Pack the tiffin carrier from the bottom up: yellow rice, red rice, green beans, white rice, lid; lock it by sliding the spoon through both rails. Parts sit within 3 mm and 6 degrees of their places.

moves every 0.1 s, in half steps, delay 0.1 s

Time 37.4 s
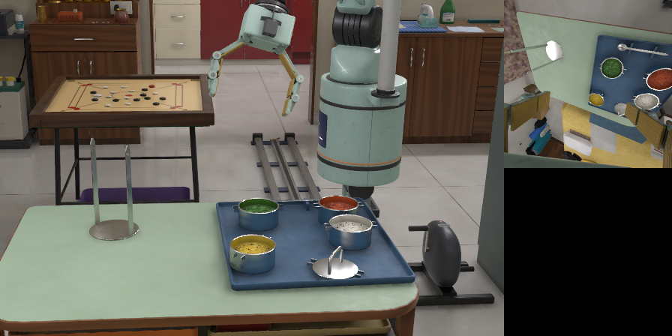C520 R502619689480585452596528509176e554455795

hold
B500497506
B500489521
B500479539
B500473551
B499473551
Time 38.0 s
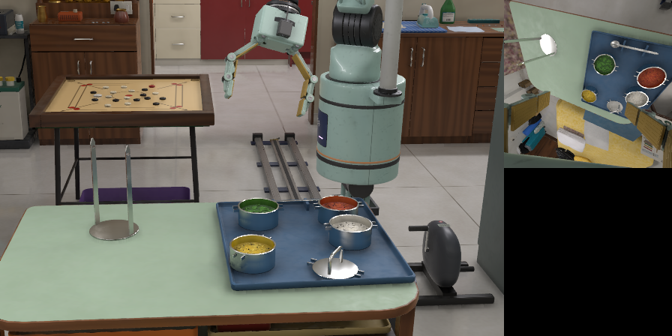C520 R518620688484585450594528518176e560455798

B498480539
B498490519
hold
hold
hold
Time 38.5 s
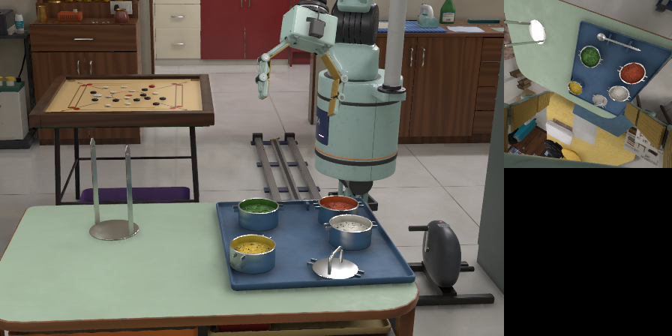C520 R531620688487585449593528524176e565455801

hold
hold
R499504496502496501460
R498508493504492501460
R495510490506490500460
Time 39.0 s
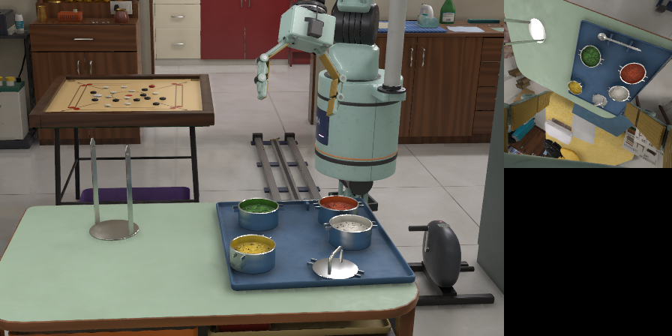C520 R531620687488585449592528527176e565455801

R495514485510484502460
R491520478514476503460
R488528474517470506472
R488530474519468507500
R489528471518468509500
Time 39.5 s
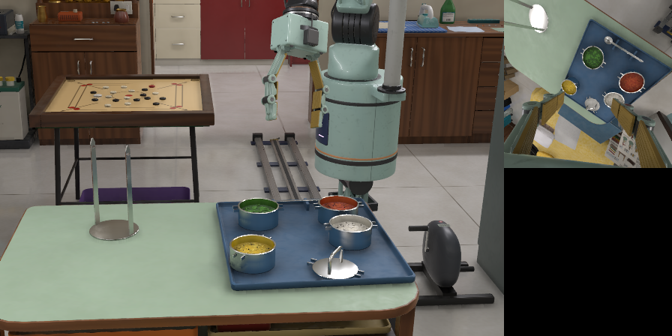C520 R529625683495591458584527548118e561460794

R489532471516468508500
R487532470516468510500
R487530470515468512500
R489530471515470512500
R487530472514470514500
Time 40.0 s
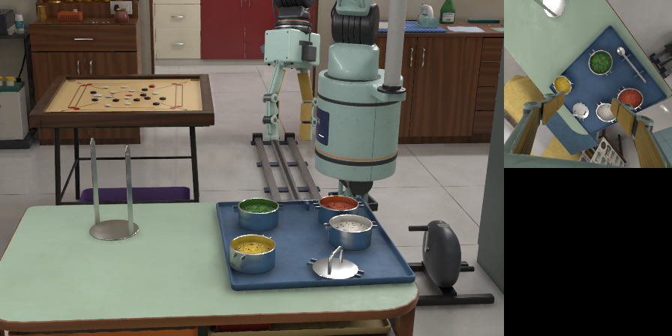C520 R526634674498596473561522576118e556472778

R487532472512468515500
R487532470512468515500
R487532470511468517500
R488532468511468517500
R489530471510470519500
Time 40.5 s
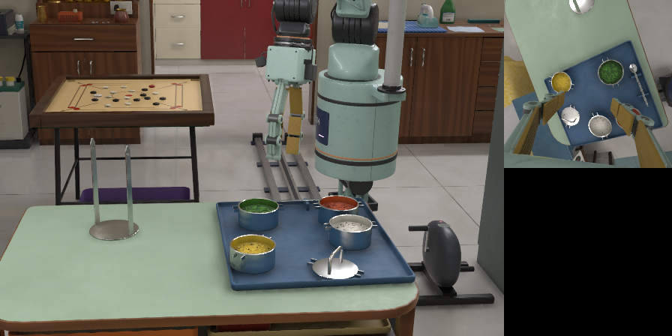C520 R522642667492598484533518593118e556483766

R487530470510470520500
R488532468507468522500
R488532468505468521500
R487532470505468521500
R487530470504470523500
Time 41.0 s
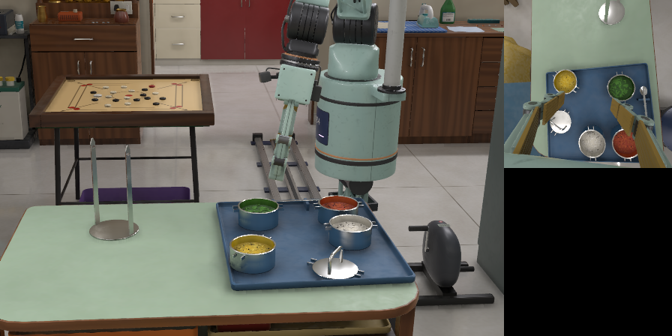C520 R519650659480597488502513599118e559492757

R488532468502468524500
R488532468500468523500
R486532469498468523500
R488532468498470523500
R488532468497470525500
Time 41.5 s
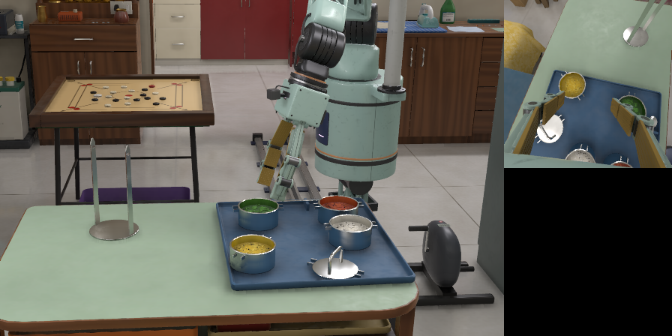C520 R515658650466593482472508596118e562500750

R488532468496468524500
R488532468494468523500
R488528468493470521500
R491528471491472518500
R491526473492474516500
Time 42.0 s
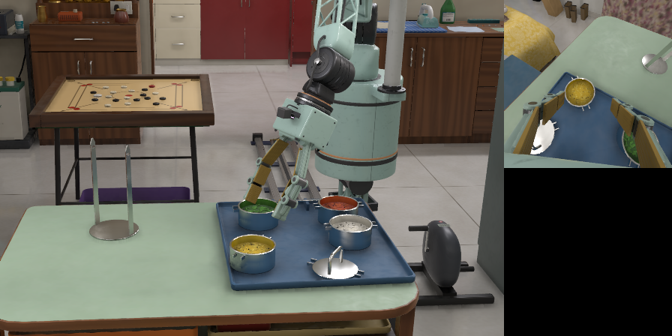C520 R512667642456585469446503584118e564506745

R492522476490476516500
R492522476490478516500
R493524478491478514500
R495522479491480512500
R495516483490484509500
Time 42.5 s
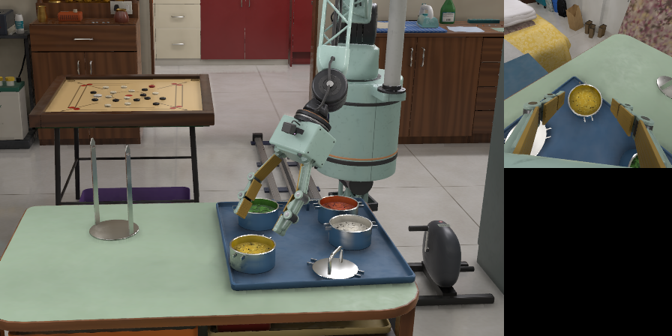C520 R510672637454577456431500573118e563511742

R498512489494488506500
R498508493495492502500
R499504496497496501500
hold
R500500500
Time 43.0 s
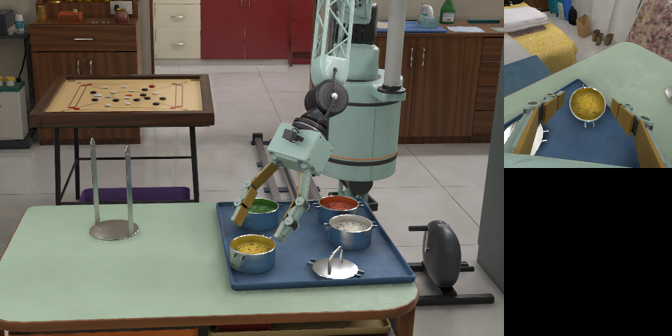C520 R509674634454573450426500567118e561514740

hold
hold
hold
R495514496
R489530490
R486542486
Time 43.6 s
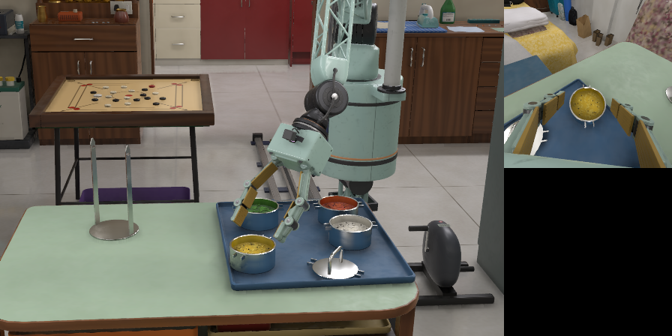C520 R508676634454573450426500567118e560516739

R486540486
R490534488497498501500
R491528490
R497516497
R499504497
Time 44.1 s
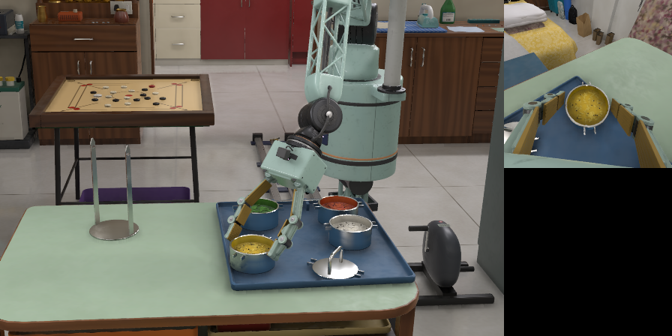C520 R505685631454573449426500567118e558523736

hold
hold
R500500500500500500460
R500500500500500500460
R500500500500500500460
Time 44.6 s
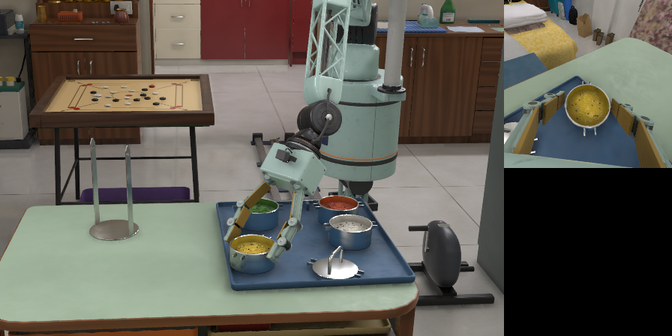C520 R505685631454573449426500567118e558524735

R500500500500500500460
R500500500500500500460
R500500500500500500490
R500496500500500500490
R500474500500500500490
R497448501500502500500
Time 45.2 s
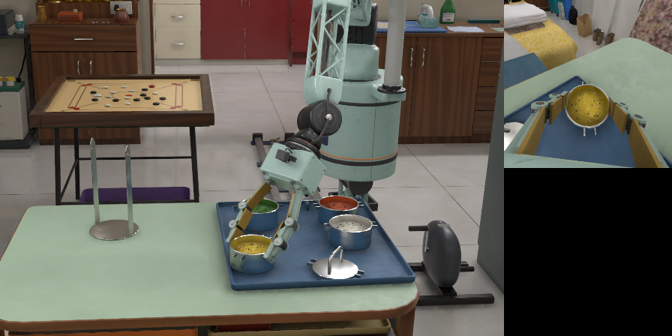C520 R505685631454573449426500567101e558523736

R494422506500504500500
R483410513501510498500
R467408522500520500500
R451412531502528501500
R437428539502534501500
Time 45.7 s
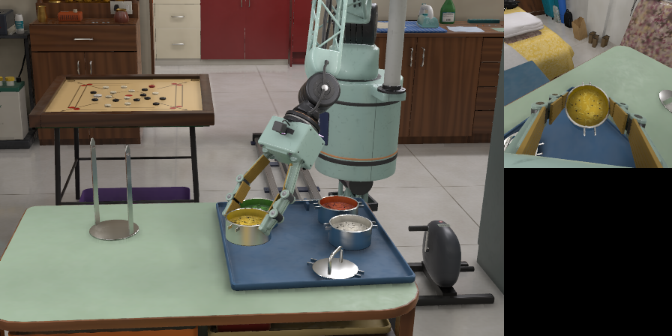C520 R501666633451573452430501572101e559511743

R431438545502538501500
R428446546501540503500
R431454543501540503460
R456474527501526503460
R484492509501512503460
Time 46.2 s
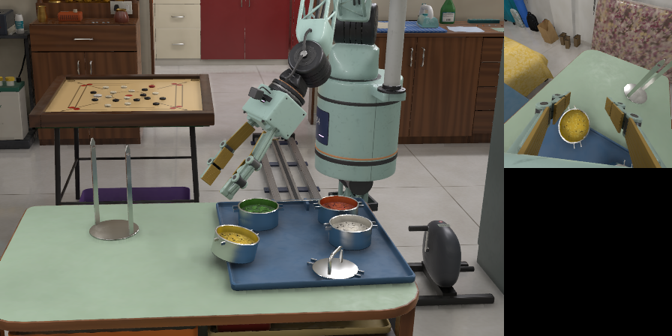C520 R483649644439573470458502591091e556503749

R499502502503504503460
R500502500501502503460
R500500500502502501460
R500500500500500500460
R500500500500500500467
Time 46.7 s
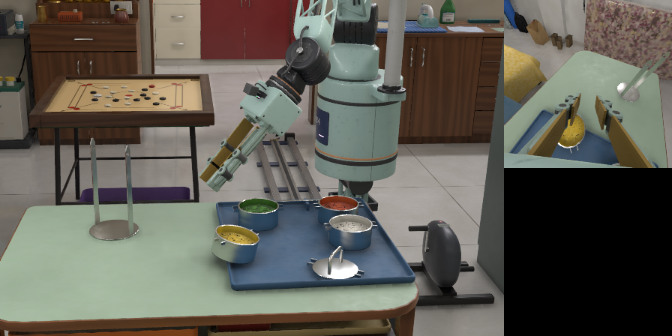C520 R482649645437573473461500592033e556504748

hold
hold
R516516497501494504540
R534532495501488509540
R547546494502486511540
